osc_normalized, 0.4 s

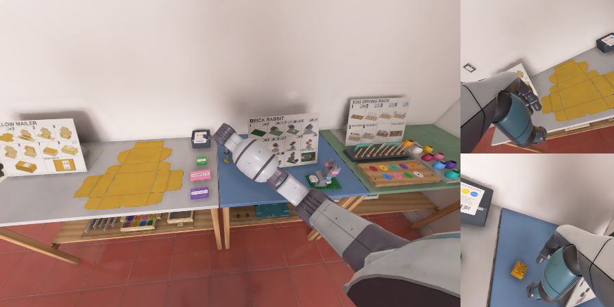R 795 -242 76, 0 0 -100, 74 -67 0, 28, tips 21 25 154, 22 91 155, 9 54 93. L 589 478 394, 1 0 -100, -100 0 -1, 36, tips 21 -30 154, 30 -86 154, 5 -87 154. Base. Camera 169 -26 711, 69 -23 -69, -32 -95 0

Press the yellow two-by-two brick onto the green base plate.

[0.141, 0.051, -0.128, -0.007, 0.005, -0.003, 0.53, 0.000, 0.000, 0.000, 0.000, 0.000, 0.000, 0.000, 0.000, 0.000, 0.000, 0.000, 0.000, 0.000, 0.000, 0.000, 0.40, 0.000, 0.000, 0.000, 0.000, 0.000, 0.000, 0.000, 0.000, 0.000, 0.000, 0.000, 0.000]
